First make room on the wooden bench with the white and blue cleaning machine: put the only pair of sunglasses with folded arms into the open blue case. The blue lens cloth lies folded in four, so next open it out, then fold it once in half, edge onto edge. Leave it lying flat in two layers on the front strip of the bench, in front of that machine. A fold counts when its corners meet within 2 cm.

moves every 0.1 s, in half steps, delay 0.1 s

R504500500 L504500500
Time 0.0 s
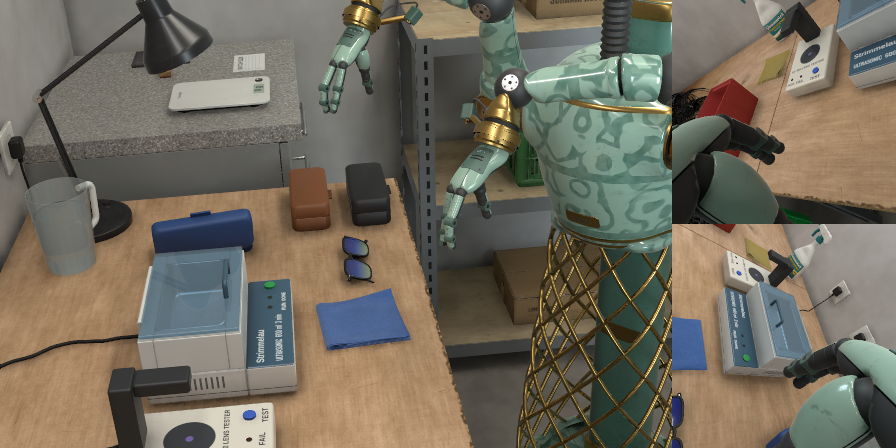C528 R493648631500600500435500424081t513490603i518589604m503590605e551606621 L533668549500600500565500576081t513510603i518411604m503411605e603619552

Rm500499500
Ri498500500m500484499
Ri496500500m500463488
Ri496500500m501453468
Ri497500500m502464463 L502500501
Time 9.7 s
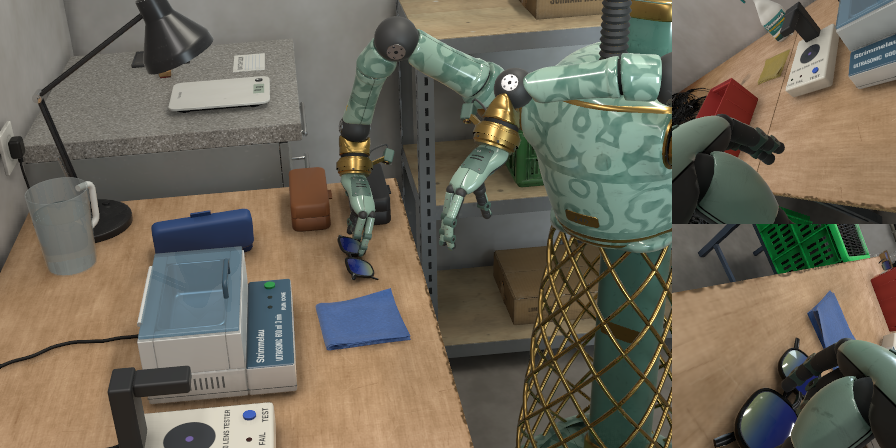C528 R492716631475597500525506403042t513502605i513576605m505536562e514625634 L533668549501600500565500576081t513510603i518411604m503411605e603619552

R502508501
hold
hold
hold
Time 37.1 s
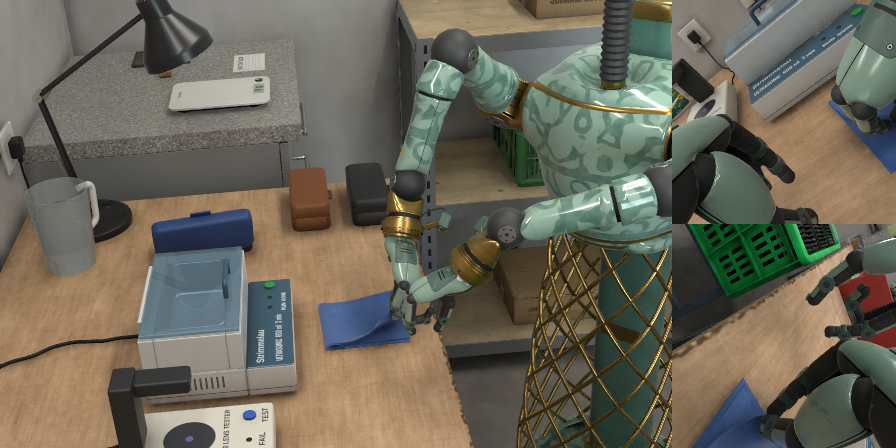C528 R506712565470595497510500401000t513533603i514546604m506537555e535623607 L516704543492599515598505520015t513480604i513442605m505463563e598650538

R471478522500522479500 L469510542492504491500
R470480524498526480500 L475512543492502493500
R469484526498528483500 L485514542490500497500
R469488526498528483500 L496516539490500497500
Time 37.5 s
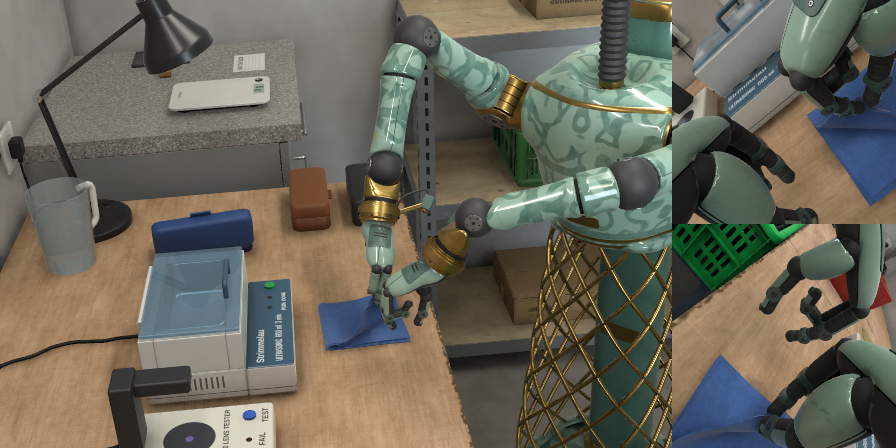C528 R499707570485599500493499400000t513533603i514546604m506537555e522621622 L509707551498600509598500518015t512480604i513442605m505463563e589652545

R472492525497528485500 L501516538491500499500
R472494525497528485500 L501518538491500499500
R478494522498524487500 L501514531494500499500
R487496515500516493500 L501510522496500500500
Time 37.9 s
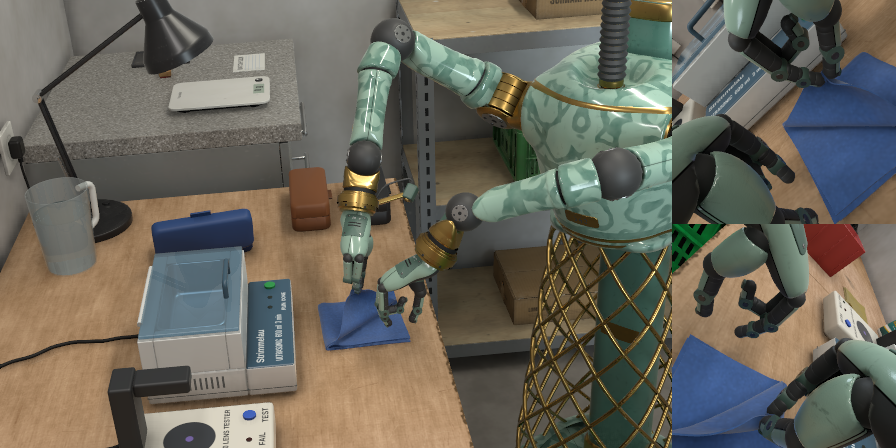C528 R492705576497600500472500404000t513533603i514546604m506537555e513626636 L508711559500600502598500518015t512480604i513442605m505463563e585651551

R495498509499508497500 L505506512
R501500503
hold
hold
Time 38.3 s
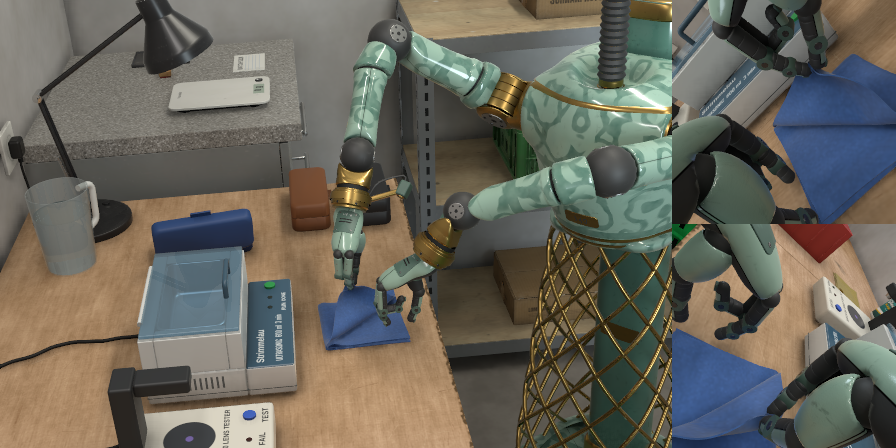C528 R490705577500600500467500406000t513533603i514546604m506537555e512627640 L508712561500600501598500518015t512480604i513442605m505463563e583651552

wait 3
R507498500
L506498501
R506500501
hold
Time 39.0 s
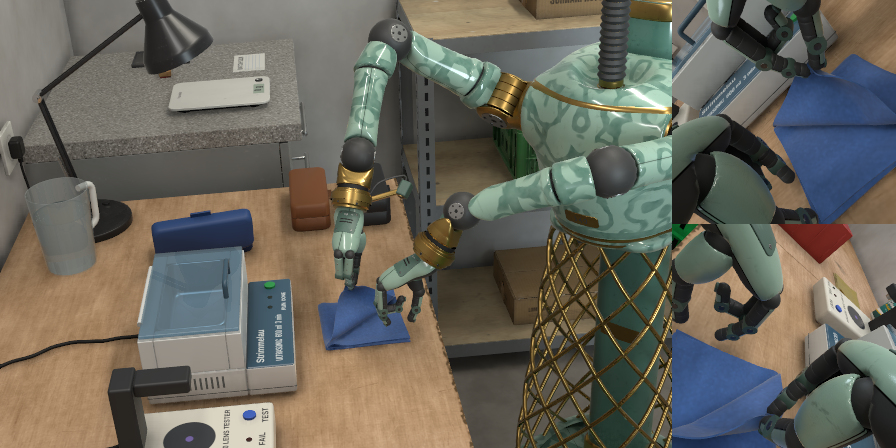C528 R490705577500600500467500406000t513533603i514546604m506537555e512627639 L508712561500600501598500518015t512480604i513442605m505463563e583651552

hold
L505506503498502499500
L506514506499504497500
L506520506500504496500
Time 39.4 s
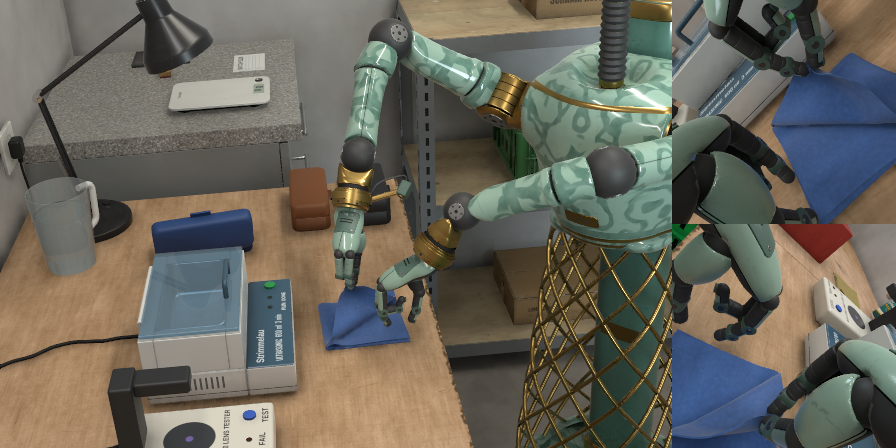C528 R490705577500600500467500406000t513533603i514546604m506537555e512627639 L508713561501600500598499517015t512480604i513442605m505463563e583651553

L505522507502504497500
L505520507
L506516506500502500500
L506510501
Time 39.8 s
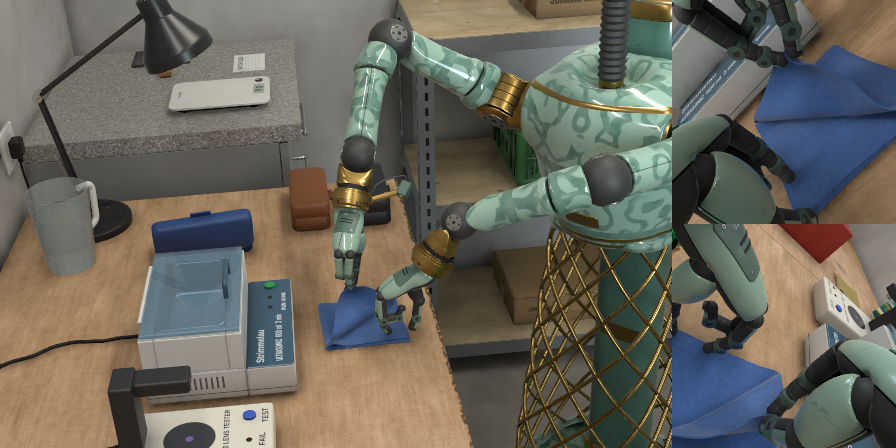C528 R490705577500600500467500406000t513533603i514546604m506537555e512627639 L508717562503600501599497515015t512480604i513442605m505463563e582654554

L506506501
hold
hold
hold
Lt500495500i500505500
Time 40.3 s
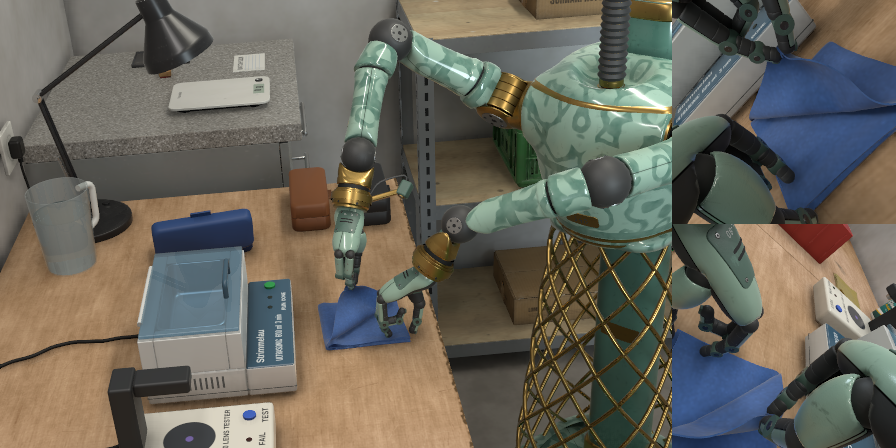C528 R490705577500600500467500406000t513533603i514546604m506537555e512627639 L508718562503600501599497515015t512480604i513441605m505463563e582655554

hold
Lt500495500i500506500
Lt500499500i500502500
Lt501496499i501506498m500500498
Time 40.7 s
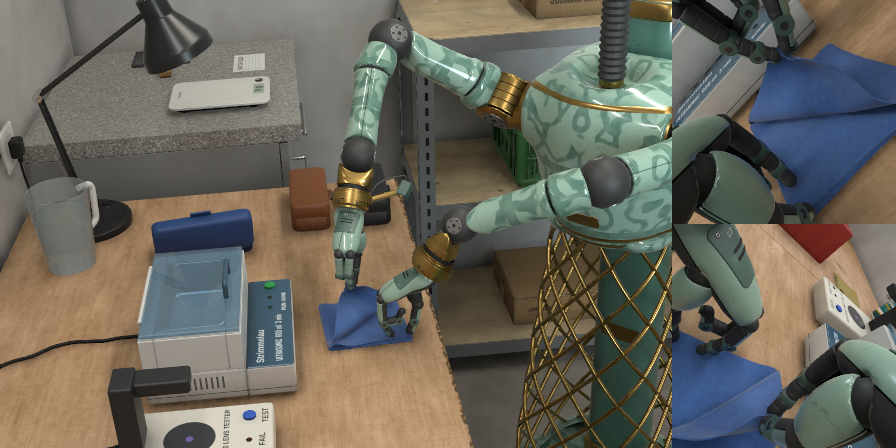C528 R490705577500600500467500406000t513533603i514546604m506537555e512627639 L508718562503600501599497515008t513475604i513446606m505463563e582655554

Lt501493499i501508498m500500497
hold
Lt500496499m500500497
Lt500497499i500503499m500500497
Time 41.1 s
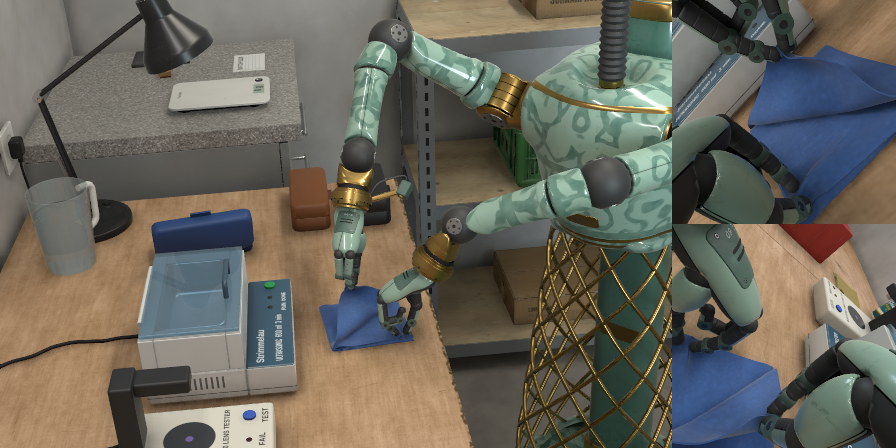C528 R490705577500600500467500406000t513533603i514546604m506537555e512627639 L508719562503600501599497515000t514469604i514453604m505463560e582655554

Li500502500
Lt500501500i500500501m500500497
Li500498501m500500499
Lt500502501
L504496500t499504501i499496500m500500502
L504494500t499508501i499492501m500500504
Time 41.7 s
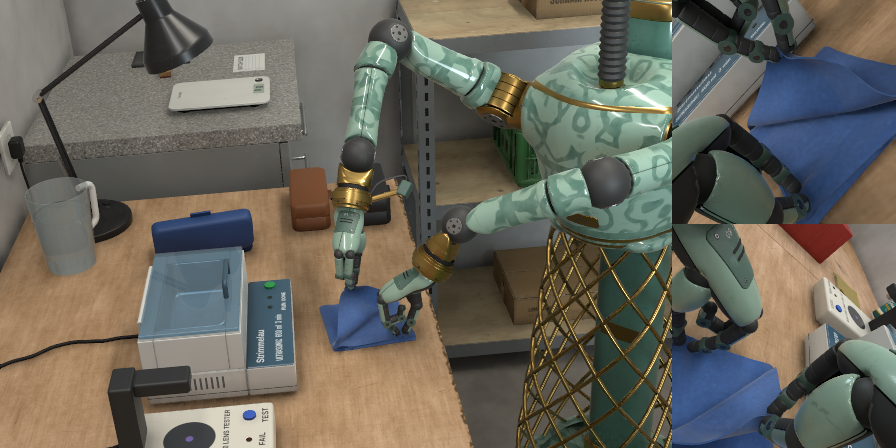C528 R490705577500600500467500406000t513533603i514546604m506537555e512627639 L509719562503600501599497515000t513469603i514453604m505463557e582655554

L506494501t499510501i499489501m500500504
L506492501m500501503
L508492502m500500502
L510496503
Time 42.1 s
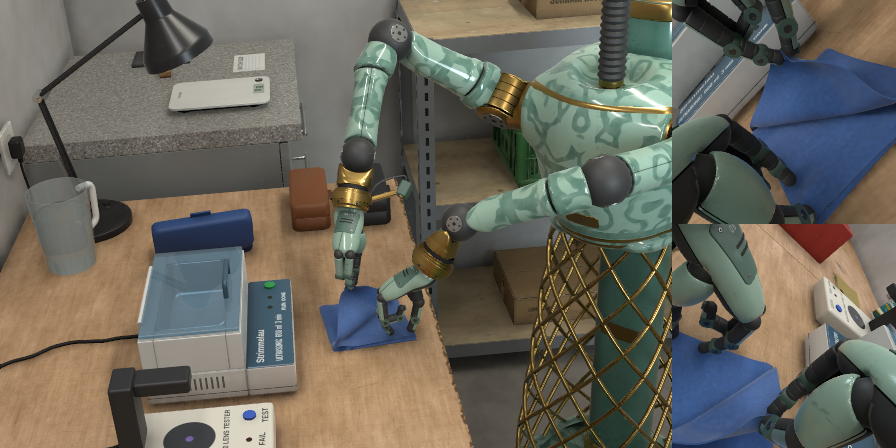C528 R490705577500600500467500406000t513533603i514546604m506537555e512627639 L508717562503600501599497515012t512478604i513443605m506463561e582654553

L511498502
L511498502
L511498502
L509496501
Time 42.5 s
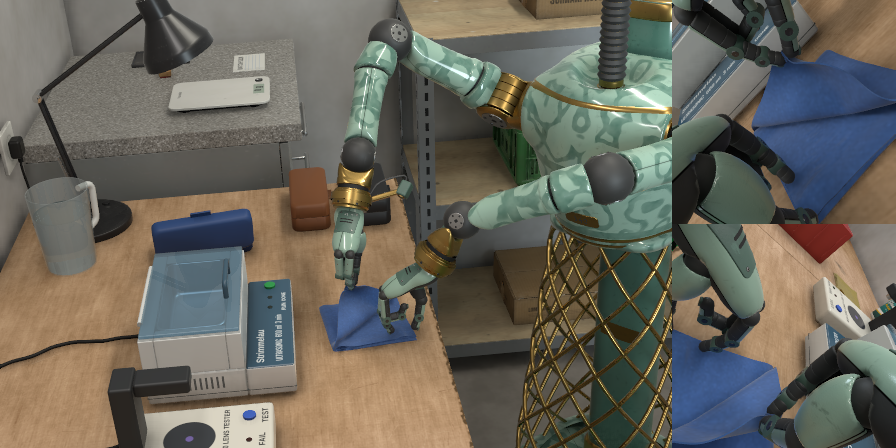C528 R490705577500600500467500406000t513533603i514546604m506537555e512627639 L510717562503600501599497515015t512480605i513442605m506463562e583653553

L509496501
L508498502
hold
hold
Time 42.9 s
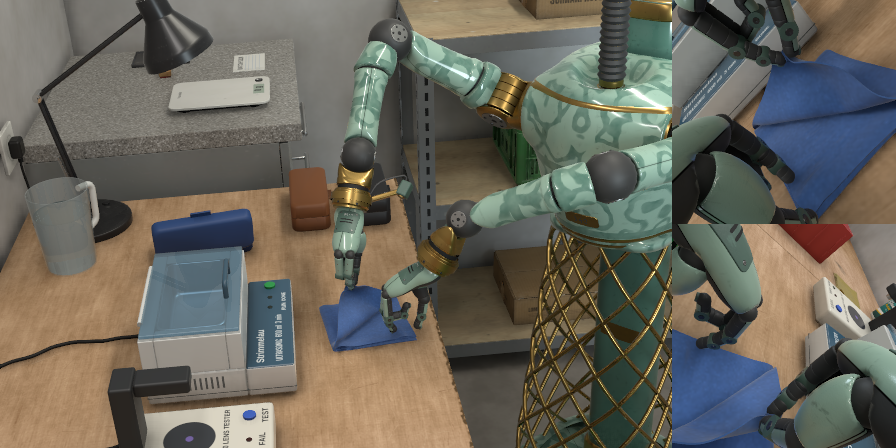C528 R490705577500600500467500406000t513533603i514546604m506537555e512627639 L510716562503600501599497515015t512480605i513442605m506463562e583652552

L505502503499496502500
L507504504500492504500
L507506504500494504500
L506508501499496502500
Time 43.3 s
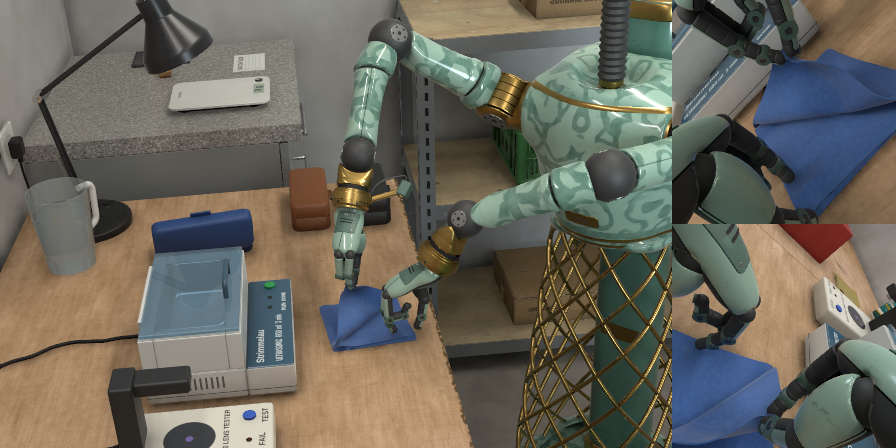C528 R490705577500600500467500406000t513533603i514546604m506537555e512627639 L510717563501600501598499517015t512480605i513442605m506463562e583652552

L505508503499496502500
L505506503
hold
hold
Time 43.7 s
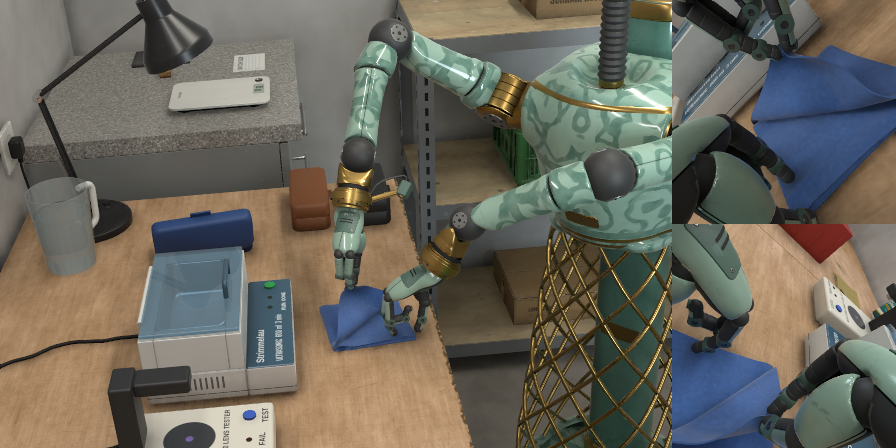C528 R490705577500600500467500406000t513533603i514546604m506537555e512627639 L511718563500600500598500520015t512480605i513442605m506463562e583652553

hold
L504500500t501494500i500505500
hold
Li500506500
Lt500497499i500504499
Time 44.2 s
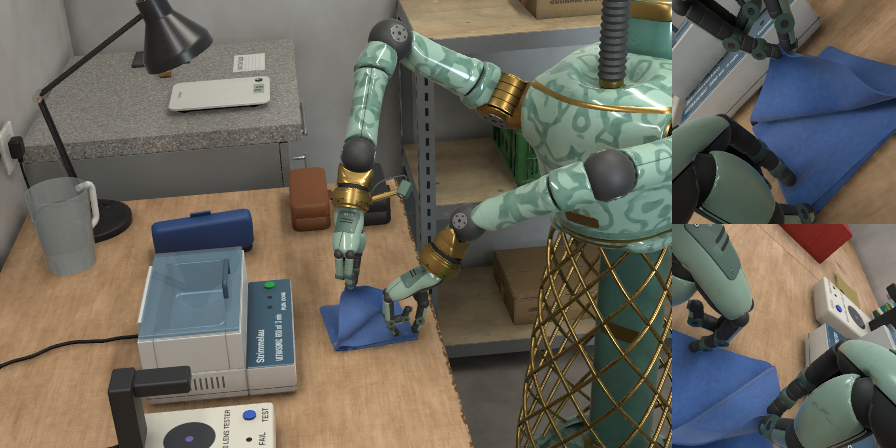C528 R490705577500600500467500406000t513533603i514546604m506537555e512627639 L510718563500600500598500520008t513475605i513445606m506463562e583652553

Lt500493498i501508498m500500498
Lm500500497
hold
Lm500500497
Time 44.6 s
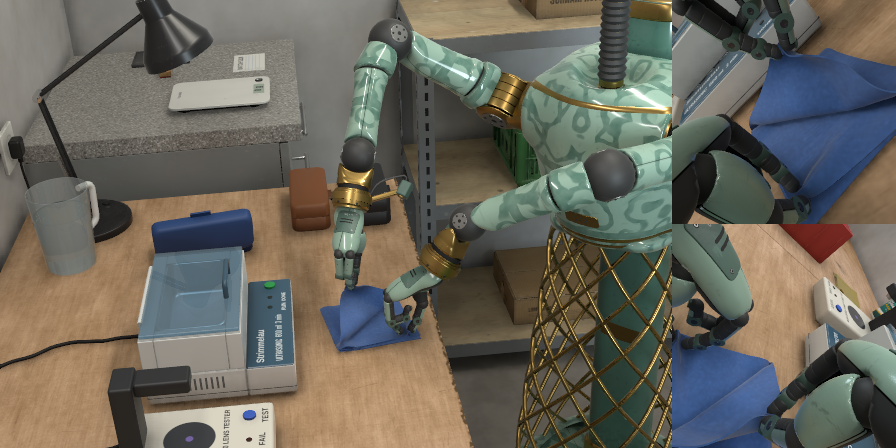C528 R490705577500600500467500406000t513533603i514546604m506537555e512627639 L511718563500600500598500520000t513469603i514453604m506463560e583652553

Lt500498500
Li500501500m500500497
hold
Lm500500498
hold
Lt500498500i500502500
Lm500500499
Li500503499
Lt500497499
Li500504499
hold
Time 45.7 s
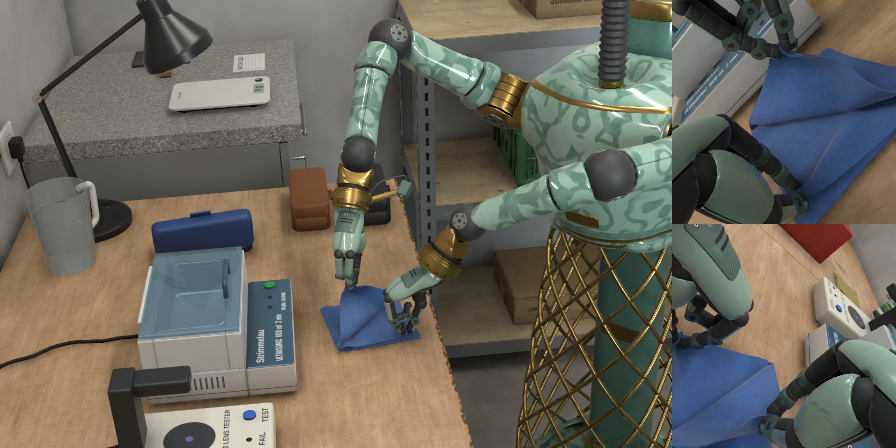C528 R490705577500600500467500406000t513533603i514546604m506537555e512627639 L511718563500600500598500520000t513467603i514454605m506463555e583652553

Lt500497499
Lt500496499
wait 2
L504496500i501504499
L504492500
L503484499
L501478498t500495499
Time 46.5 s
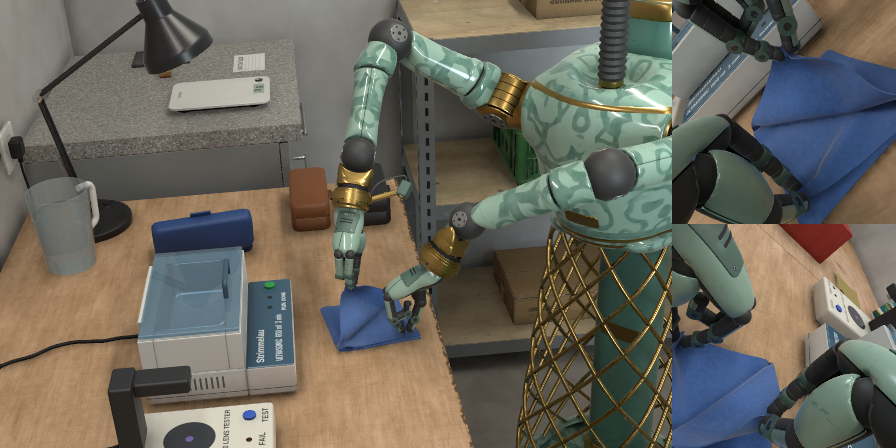C528 R490705577500600500467500406000t513533603i514546604m506537555e512627639 L510717563500600500598500520000t513467604i514454605m506463555e583652553

L501476498
L501476498i500505498
L501482498
L503488499
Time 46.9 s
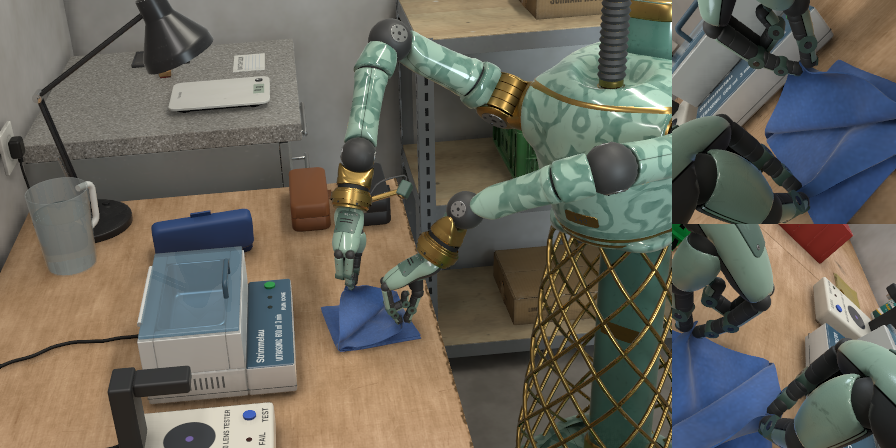C528 R490705577500600500467500406000t513533603i514546604m506537555e512627639 L510712562500600500598500520000t513467604i514454605m506463555e584650552

hold
L503498502
hold
hold
hold
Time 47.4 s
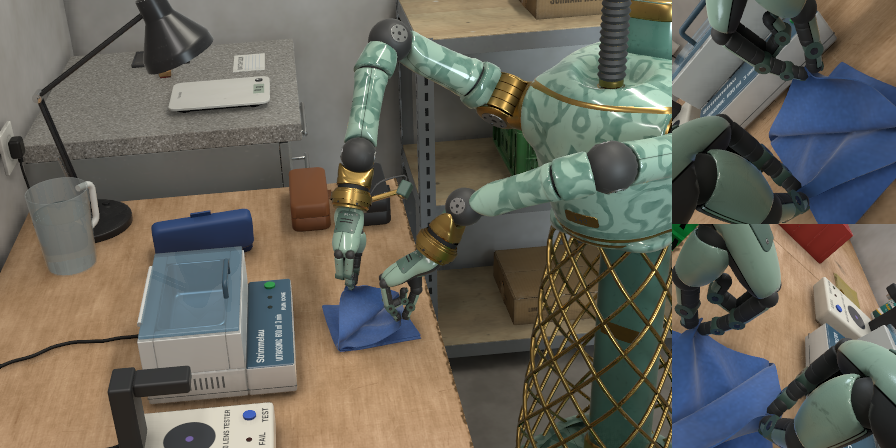C528 R490705577500600500467500406000t513533603i514546604m506537555e512627639 L509711562500600500598500520000t513467604i514454605m506463555e583649553

R507494504500504500500 L505494496
R508488507499508497500 L505486491499502502500
R510478510499512497500 L505474484500502504500
R511470518499516497500 L503464479499502506500
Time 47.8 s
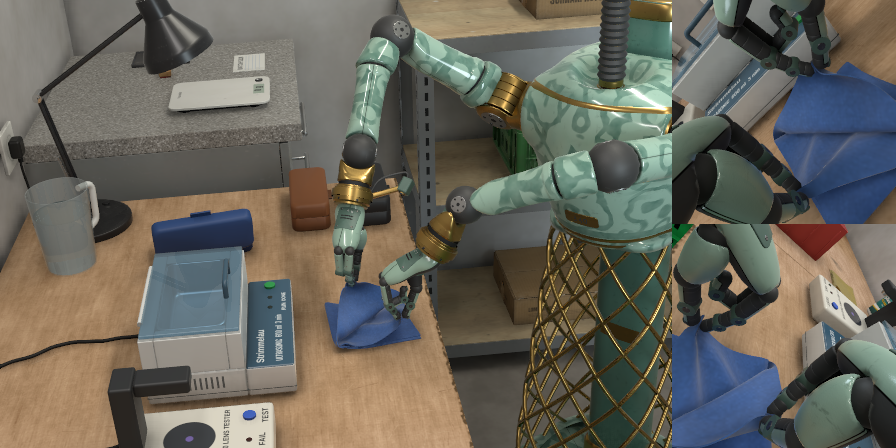C528 R491703578501600500463500407000t513533603i514546604m506537555e513625639 L509709561499600500598501519000t513467604i514454605m506463555e584648552

R515460522499520497500 L504452472498504508500
R519454527500522496500 L506444469498504511500
R523448527502520497500 L507438467498504511500
R525444528504518498500 L507432467497502512500
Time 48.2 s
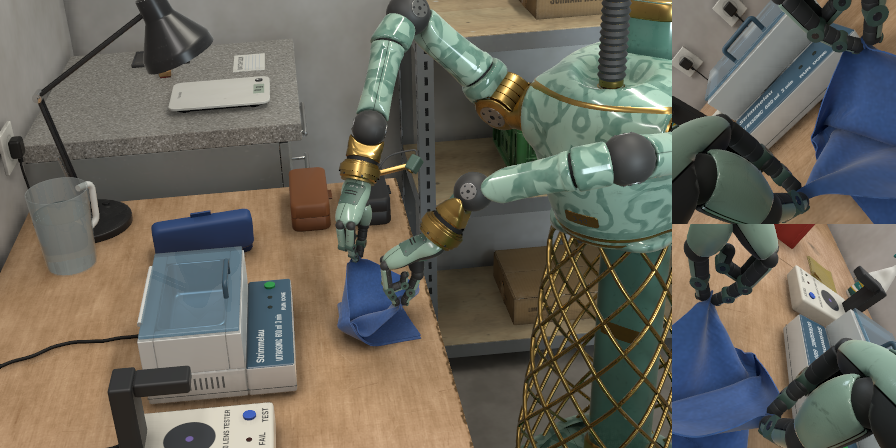C528 R494694583504600499450501414000t513533603i514546604m506537555e520617642 L509698554493600499598507517000t513467604i514454605m506463555e588644548

R530440531508516498500 L508426466496502514500
R538442531512512495500e519490548 L510426467498502515500
R537456524510506494500e463542571 L511440474498500511500
R520462518505508499500e445562567 L510456483498500508500
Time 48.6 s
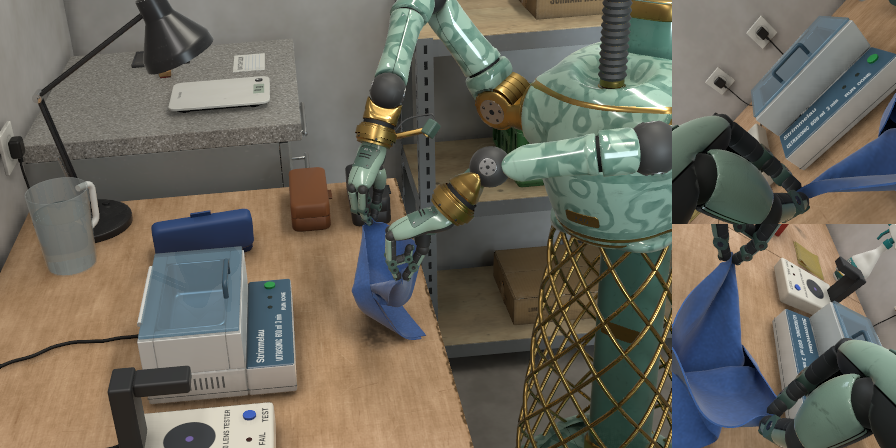C528 R501682589507600505441508419000t513533603i514546604m506537555e529611651 L510683547483599498597517515000t513467604i514454605m506463555e594639544

R506464517503510502500e469540538 L508466486499500506500
R515468513504508500500e486522517 L511466485499500506500
R532458512507506500500e489518512 L525454485
R545442514509504496500e492510507 L539438485500498504500
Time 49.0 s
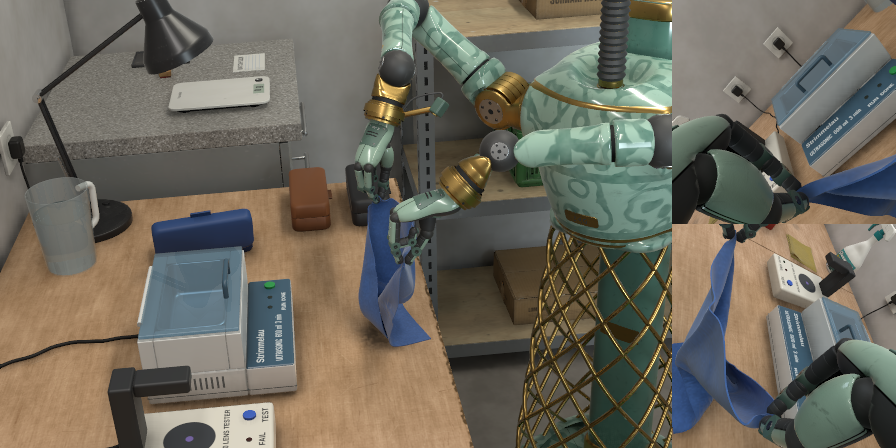C528 R503674592507600507436510423000t513533603i514546604m506537555e521620662 L511675543479598497597521515000t513467604i514454605m506463555e598636542

R554436515510502494500e501498498 L551432492501498503500
R556438511508500493500e506488490 L557436498501498498500
R558452508509500492500e506488482 L562452501501498494500
R561470506513500489500e500490477 L563470499502500489500
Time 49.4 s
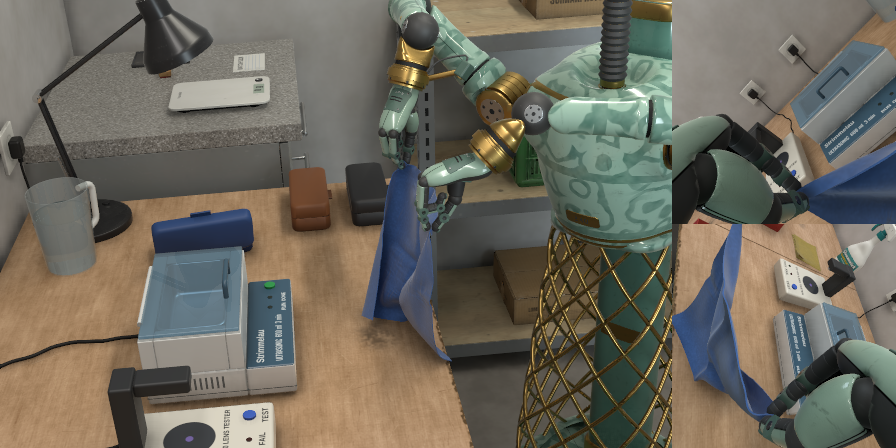C528 R515660595511599513436517425000t513533603i514546604m506537555e522620663 L522660541478598497596522516000t513467604i514454605m506463555e607629540

R558498504514500487500e491498472 L558498499503502483500
R552526502513500489500e481506473 L553524501502504480500
R538552501510500490500e473518475 L538550501502504480500
R524570502510500490500e468528475 L526570503505504480500
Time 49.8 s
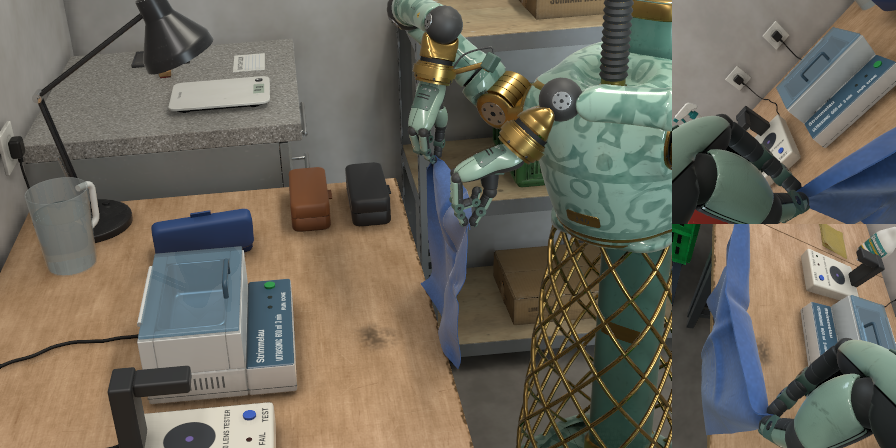C528 R526662596518596523438529427000t513533603i514546604m506537555e520619658 L534662541490599498598510515000t513467604i514454605m506463555e615627538

R511580502507500492500e469532478 L512580503504504481500
R500582500505502496500e473530482 L502582501502504485500
R488582500501504498500 L490582501501502491500
R480580502497506501500 L481580501
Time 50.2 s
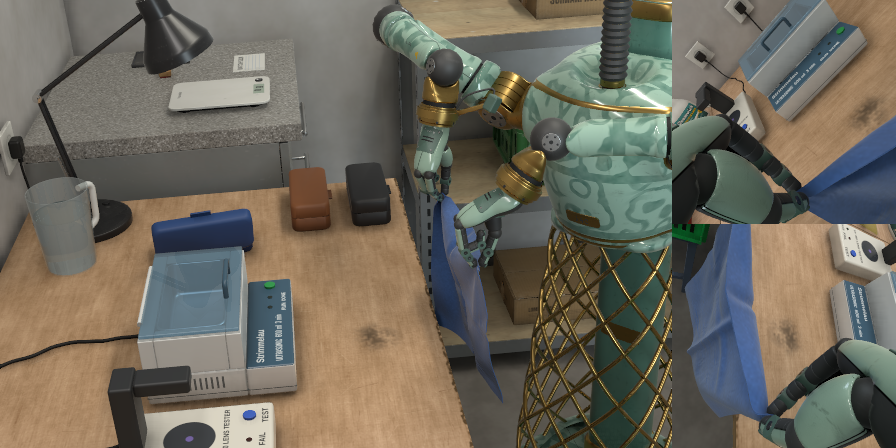C528 R527680596523593527438536430000t513533603i514546604m506537555e514625654 L535679541503600500599497512000t513467604i514454605m506463555e613632536

R471576502495510504500 L474576501
R464572502493512508500 L467574502500500504500
R456568500492512509500 L461570500497498510500
R450562499490512510500 L454564499495496513500
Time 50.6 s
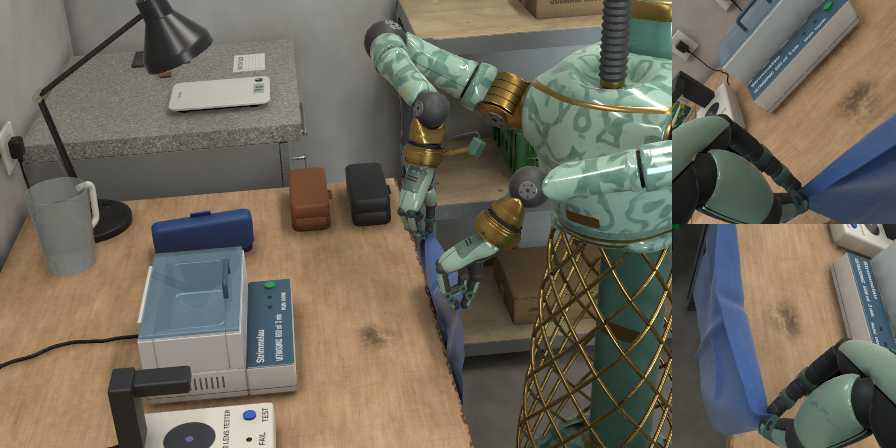C528 R520696596522595522432531433000t513533603i514546604m506537555e510632654 L528696541502600500599498512000t513467604i514454605m506463555e606640535

R444554497488514514500 L446554497493496519500
R437544498484518516500 L439546494491494527500
R431536495483518518500 L437538493488494532500
R430532494483518518500 L434532494486494536500
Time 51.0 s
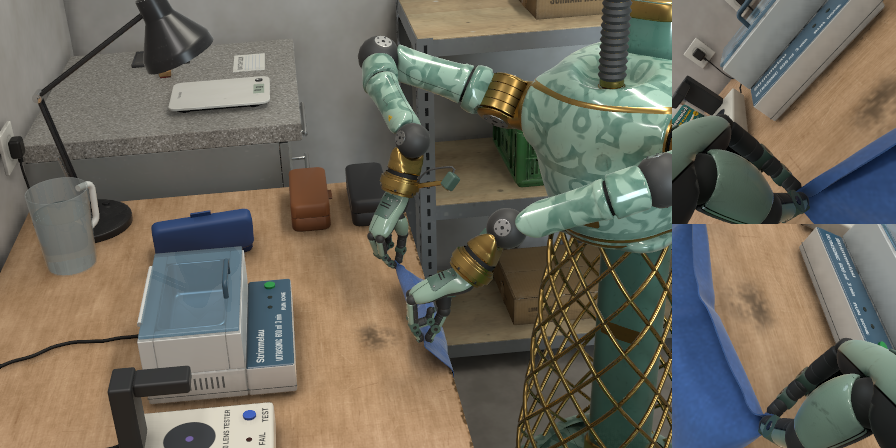C528 R506708595515598510422518440000t513533603i514546604m506537555e508639656 L515708540486599494598515516000t513467604i514454605m506463555e597648539

R432526493484518521500 L436526495488494537500
R436520495483518522500 L442522496491494536500
R445514496483518522500 L448516493492492534500
R449508496485518522500 L453510494492492534500
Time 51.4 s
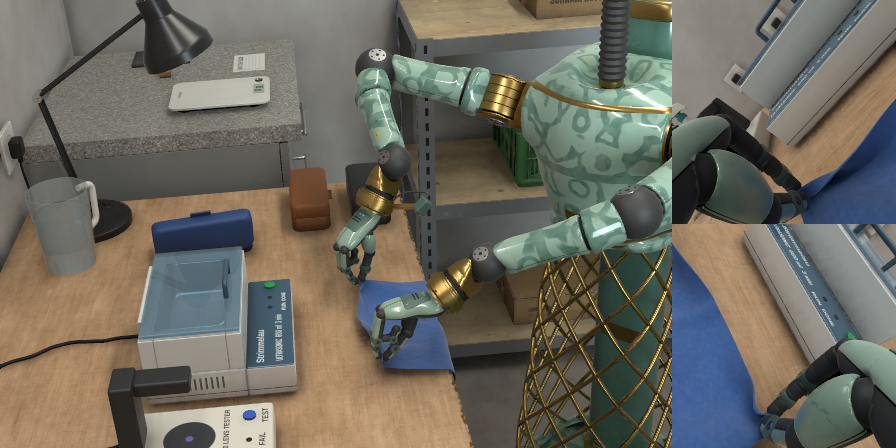C528 R491714594502600497414500450000t513533603i514546604m506537555e506645657 L500713539462591486590540517000t513467604i514454605m506463555e591662543

R455506497486516520500 L462506494492492530500
R463506497487514518500 L469506494494492527500
R473504498489510515500 L477502496495494520500
R485500498494506510500 L489504498496496511500
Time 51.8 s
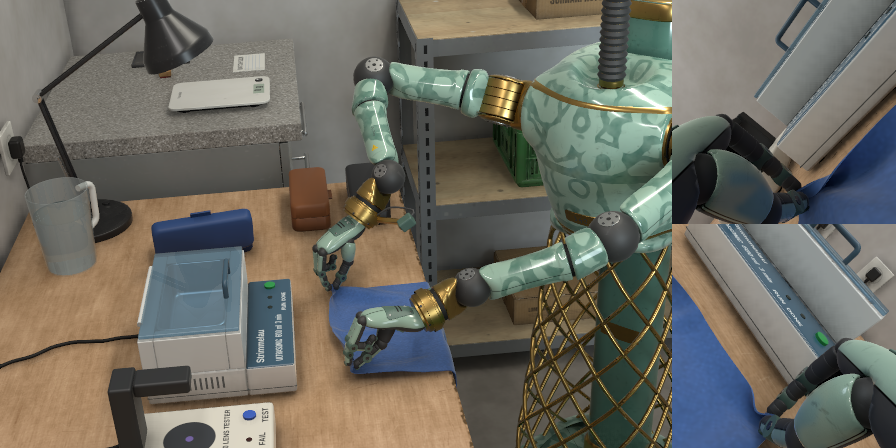C528 R481715592487598487410483461000t513533603i514546604m506537555e505648656 L490715538445581480579558520000t513467604i514454605m506463555e586676553

R494498499 L502502501
L509500501499500502500
hold
hold
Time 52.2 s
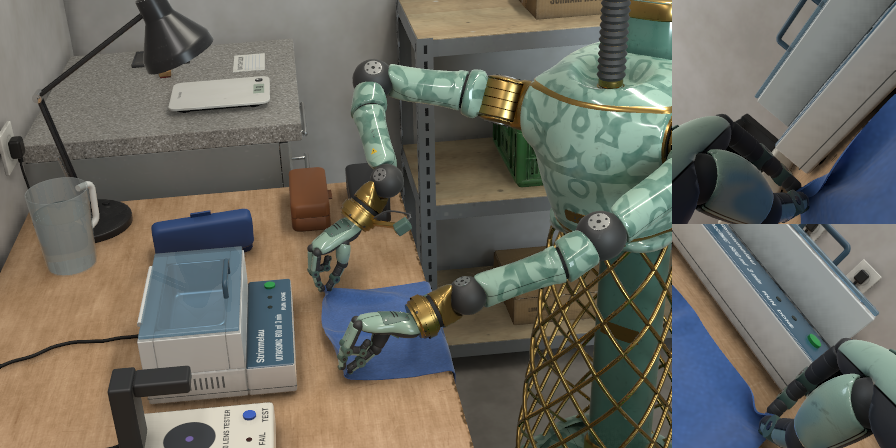C528 R479715592484598486410480463000t513533603i514546604m506537555e505649656 L488716537443579478577561520000t513467604i514454605m506463555e584680559

hold
hold
R502500501
R501500503
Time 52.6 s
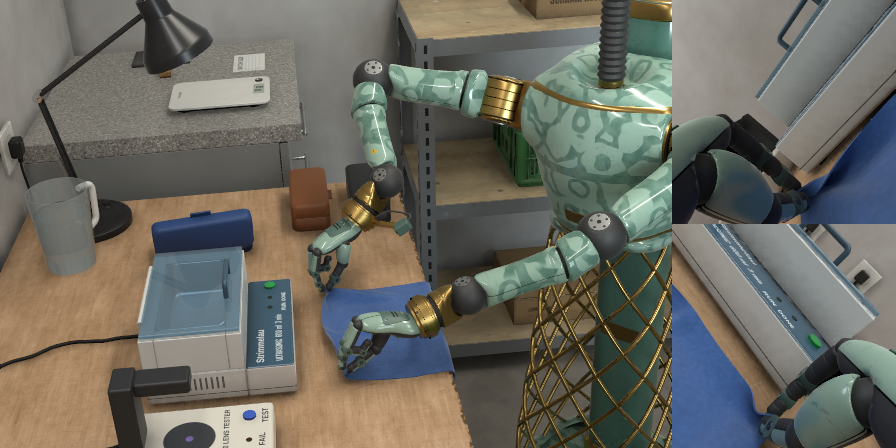C528 R479715592484598486410480462000t513533603i514546604m506537555e505649656 L488716537442579478577561520000t513467604i514454605m506463555e584680559

hold
R502498501
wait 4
L508494502
R502492501 L505488503
